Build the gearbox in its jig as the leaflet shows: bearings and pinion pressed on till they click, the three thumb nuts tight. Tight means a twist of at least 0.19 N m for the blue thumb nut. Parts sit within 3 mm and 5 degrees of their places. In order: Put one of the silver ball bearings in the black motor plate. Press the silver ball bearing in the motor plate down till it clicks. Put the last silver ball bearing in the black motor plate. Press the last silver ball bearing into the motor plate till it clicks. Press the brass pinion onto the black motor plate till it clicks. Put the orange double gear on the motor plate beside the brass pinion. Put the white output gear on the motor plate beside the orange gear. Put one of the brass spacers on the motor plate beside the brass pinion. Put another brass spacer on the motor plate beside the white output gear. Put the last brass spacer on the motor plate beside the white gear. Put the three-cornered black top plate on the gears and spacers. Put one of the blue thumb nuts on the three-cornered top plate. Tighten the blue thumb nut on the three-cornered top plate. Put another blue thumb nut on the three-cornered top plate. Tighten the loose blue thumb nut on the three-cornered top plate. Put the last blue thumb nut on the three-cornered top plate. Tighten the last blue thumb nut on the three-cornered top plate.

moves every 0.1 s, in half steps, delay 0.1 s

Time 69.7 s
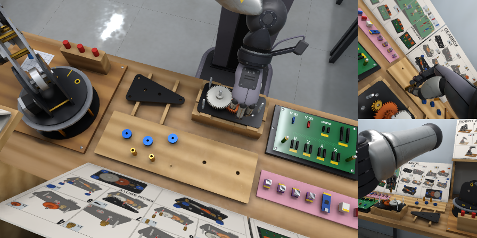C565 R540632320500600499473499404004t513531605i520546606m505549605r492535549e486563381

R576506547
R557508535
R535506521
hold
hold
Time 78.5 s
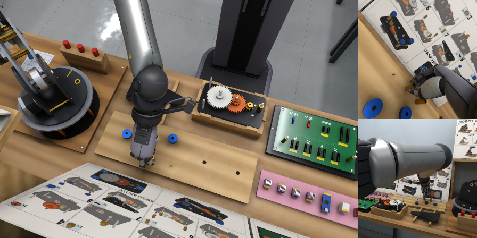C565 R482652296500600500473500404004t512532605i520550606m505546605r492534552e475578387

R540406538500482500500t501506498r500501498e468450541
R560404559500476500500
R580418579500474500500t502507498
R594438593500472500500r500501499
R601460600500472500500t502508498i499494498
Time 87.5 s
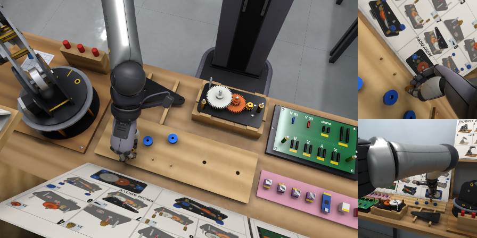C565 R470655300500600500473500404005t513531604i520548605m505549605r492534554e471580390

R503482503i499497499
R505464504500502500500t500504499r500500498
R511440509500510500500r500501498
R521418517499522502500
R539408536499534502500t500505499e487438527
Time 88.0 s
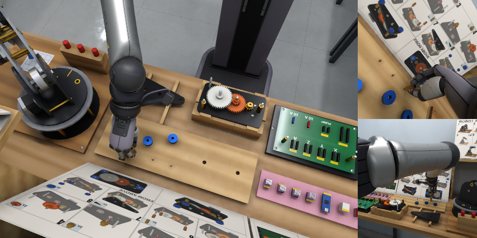C565 R471650300500600500470500405005t513530604i519547605m505549605r492534551e470575392

R558406552500544500500r500501499
R577420569500550500500t500506498
R592438581500552500500t500507498m500497499r500500499
R601460590499552502500r500500499
R605476596499552502500t500506498i500497499e514466497
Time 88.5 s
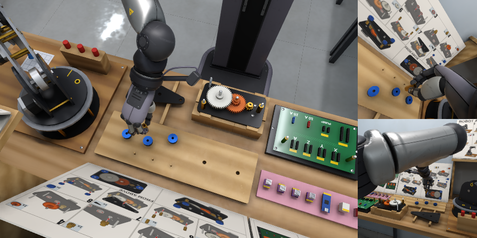C565 R484634312500600500443500418005t513531604i520547605m505549605r492535549e469563397

R607488596500554500500e521476485
R607494596502554501500e528480475
R607498596502554501500e539482462
R607500596502552501500e544486457
R599502591502548501500
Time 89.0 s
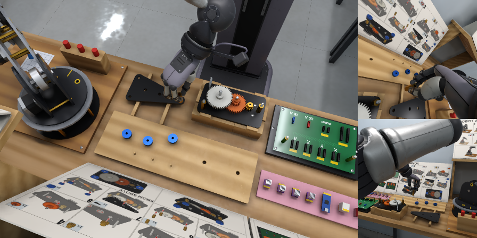C565 R504632330500600499418500443005t513531604i520547605m506549605r492535549e475558392

R590506581502542501500
R571508564502532501500
R554508548502520501500
R533506529m499496498r500500499
R519504517
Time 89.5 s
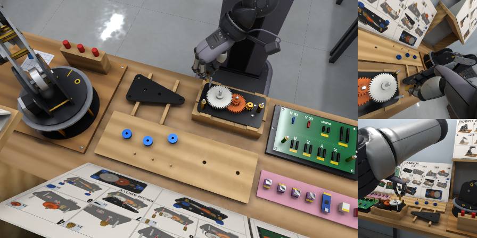C565 R519633344499600500407499464005t513531604i520547605m506549605r492535549e482557386

hold
hold
hold
R502498501
hold
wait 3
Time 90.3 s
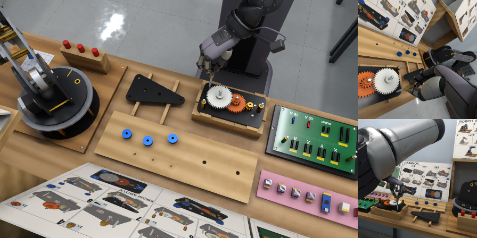C565 R520634345500600500406500465004t513531604i520547605m505549605r492535548e483557385

R503502499498500506500
R505504498498500510500
R505506498t499505499
R504508500500500506500
R502510501
R502510501e500512496
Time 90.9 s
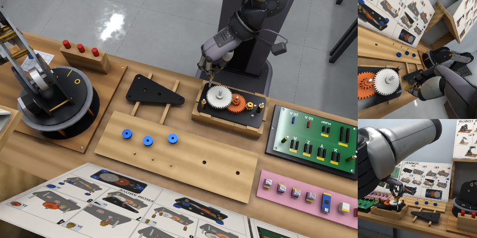C565 R520635345495600499406495465004t512531604i520547605m505549605r492535548e485558383

R502508501t499504498i499498499
Rt499503499i499499500m501497499r500500501
hold
hold
Rr500500501
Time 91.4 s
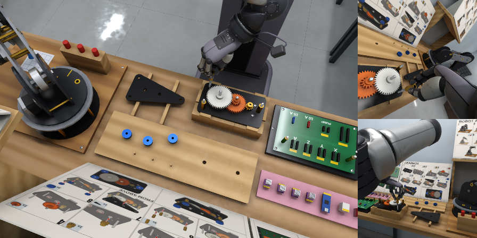C565 R520636345495600499406495465005t512530605i519547605m506549605r492535549e485559383

hold
R502500501
R502514501
R502528501
R502540501
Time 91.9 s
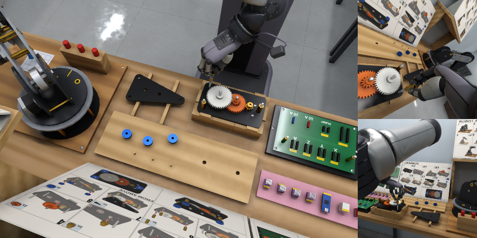C565 R520638345495600499406495465005t512530605i519547605m506549605r492535550e485560383

R502546501
R502540501
R502532501t500504499m500498499
R502520501t500501500i500499500m500499500
Rt500499500i500501500m500501500
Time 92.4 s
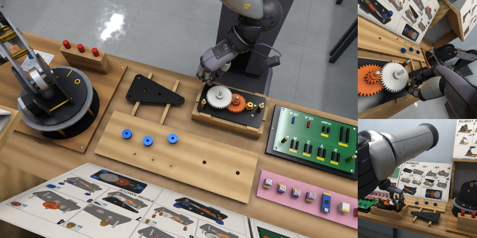C565 R520645345495600499406495465006t512530605i519547605m506549605r492535550e487564380

Rt500498500i500502500m500502500
Rt500497500i500504500m500504500
Rt500497500
Ri500504500m500502500r500500501
Rr500499503
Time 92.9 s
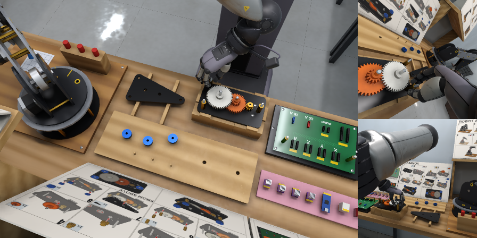C565 R520646345495600499406495465013t512526605i520551605m506553605r492535550e487564380

R502496501t501500500r500499504
R502484501r500499504
R502468501500496500500t501497500i500504500m500503500e489488511
R497452501500488500500t500488500i500512500m500512500r500500502
R491442501500478500500t500480500i500520500m500519500
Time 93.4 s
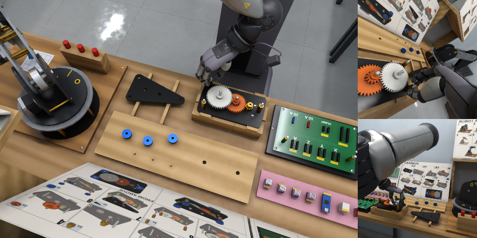C565 R520642345495600499407495463022t513522605i520557605m506557605r492534555e486562382

R469452502501470498500t500475500i500524500m499525500
R445466503501464498500t500478499i500520500m499522500
R420484504501458498500i500513499
R407494505501454498500e410500601
R401500504503452499500i500502500
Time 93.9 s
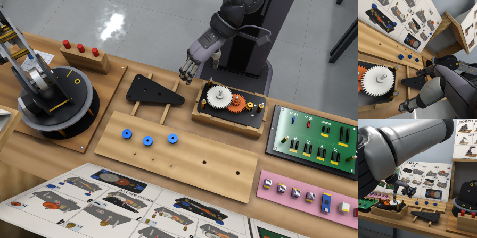C565 R509636345497600499419496442077t512495604i520584605m505585605r492534555e473557395

R400506506503450499500t500499500
R401516504501450498500
R403524505501450498500
R407538505501450498500
R416552504501450498500
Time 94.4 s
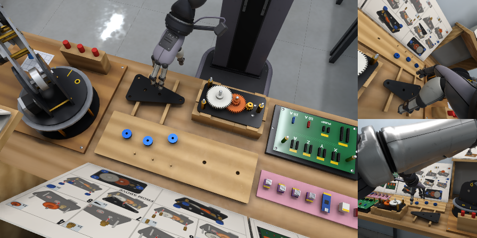C565 R489640346499600499443499418079t512494604i520585606m505585605r492534555e459562417

R432564502501452498500
R449572503501454498500
R469568502500466500500
R484556502500476500500
R493536501
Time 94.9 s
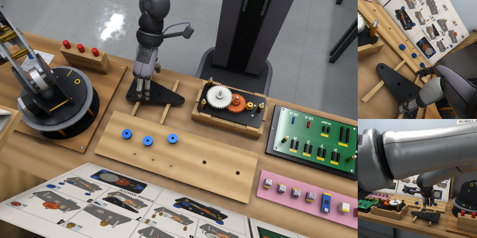C565 R479652346500600500468500405079t512494604i520585606m505585605r492534555e456569424

hold
hold
R502500501
hold
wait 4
R501508498
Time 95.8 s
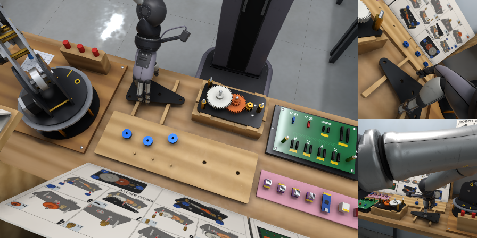C565 R479655346500600500470500405079t512494604i520585606m505585605r492534555e455570424

R501518498
R501524498
R501526498
R503524499
R503518499
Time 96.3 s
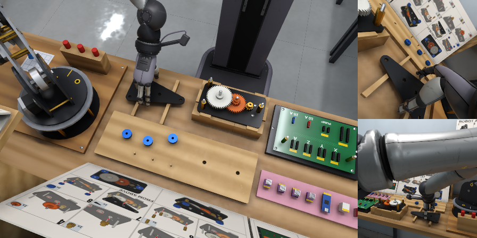C565 R479659346500600500470500405079t512494604i520585606m505585605r492534555e456572422

hold
hold
hold
R502500501t500505500i500497500m500496500
Rt500513500i500489500m500488500
hold
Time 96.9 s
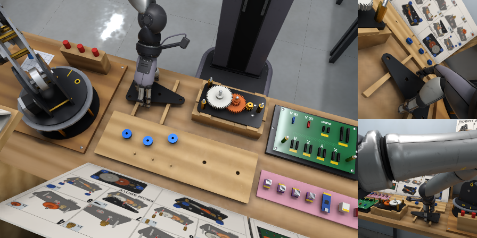C565 R479661346500600500470500405074t513497605i520583606m505583605r492534555e456572421

Rt500506500i500491499m500490500
Ri500504500m500499500
Rt500510501i500502501m500497500r500500498
Rt500517501i500499501m500495500
Rt500515500i500495500m500492499r500500497
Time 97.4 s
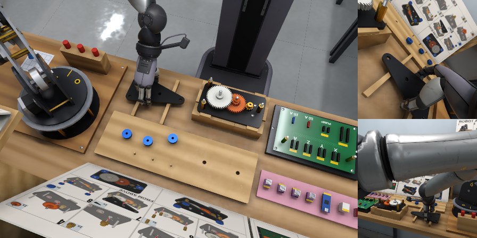C565 R479661346500600500470500405064t513502605i520578606m505580605r492534554e456572421

R503496499i500495500m500490499
R503484499m500489499r500500498
R504468500r500500498
R509442499m500490500r500500498
R517422496
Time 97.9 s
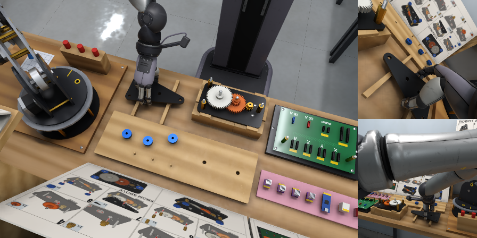C565 R479658345500600500470500405062t513503605i520577606m505580605r492534551e456571423

R539404490r500500498
R563396485e511456494
R589406478
R613426473r500501498
R628452469
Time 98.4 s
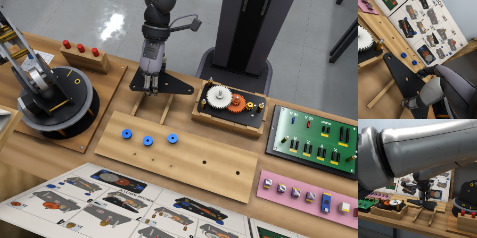C565 R489640343500600500470500405062t513503605i520577606m505580605r492534549e458562420

R637472466
R642488466
R639498467
R629504471
R612508475e568502414
